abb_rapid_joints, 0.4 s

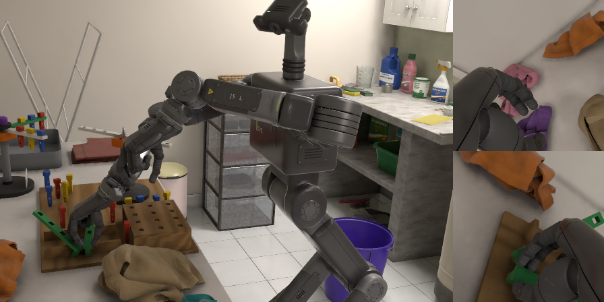R joints 78 -3 -97 56 44 -69 84, 603 58 859, 1 0 -100, 98 -19 1, 18, tips 15 28 125, 23 60 125, 6 62 125, -10 40 65, -21 39 59. L joints 128 63 -114 107 83 -67 45, 497 312 1125, 0 0 -100, -100 0 0, 30, tips 15 -24 124, 23 -69 125, 6 -69 125, -10 -41 66, -21 -39 59. Torso joints 318. Base. Camera 684 1395 1542, -32 -90 -30, -95 32 4
T_ROB_R: MoveAbsJ [78.4,-2.9,-97.3,56.3,44.3,-68.7,83.8], vmax, fine, tool0;
T_ROB_R: g_MoveTo 17.7;
T_ROB_R: Set_thumb [15.2,28.3,124.6];
T_ROB_R: Set_index [23.2,60.0,124.8];
T_ROB_R: Set_middle [6.1,61.9,124.7];
T_ROB_R: Set_ring [-10.1,40.1,65.4];
T_ROB_R: Set_little [-21.3,39.3,59.0];
T_ROB_L: MoveAbsJ [128.2,63.3,-113.7,107.0,82.6,-67.4,45.2], vmax, fine, tool0;
T_ROB_L: g_MoveTo 30.5;
T_ROB_L: Set_thumb [15.2,-23.8,124.3];
T_ROB_L: Set_index [23.4,-69.2,125.4];
T_ROB_L: Set_middle [6.4,-69.5,125.1];
T_ROB_L: Set_ring [-9.8,-40.6,65.6];
T_ROB_L: Set_little [-21.0,-39.4,59.3];
Set_torso [317.8];
Set_base [0.0,0.0,0.0];

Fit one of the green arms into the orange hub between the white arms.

T_ROB_R: MoveAbsJ [80.3,-0.5,-91.9,61.2,44.0,-74.6,81.5], vmax, fine, tool0;
T_ROB_R: g_MoveTo 5.7;
T_ROB_R: Set_thumb [15.6,38.0,123.0];
T_ROB_R: Set_index [23.2,59.6,124.3];
T_ROB_R: Set_middle [6.0,58.9,123.8];
T_ROB_R: Set_ring [-10.1,40.6,63.4];
T_ROB_R: Set_little [-21.1,39.3,57.5];
T_ROB_L: MoveAbsJ [128.3,63.4,-113.7,107.1,82.6,-67.5,45.2], vmax, fine, tool0;
T_ROB_L: g_MoveTo 30.6;
T_ROB_L: Set_thumb [15.0,-23.4,124.7];
T_ROB_L: Set_middle [5.6,-69.0,124.9];
T_ROB_L: Set_ring [-9.8,-40.6,65.2];
T_ROB_L: Set_little [-21.4,-39.4,58.7];
Set_base [0.0,-0.1,0.0];
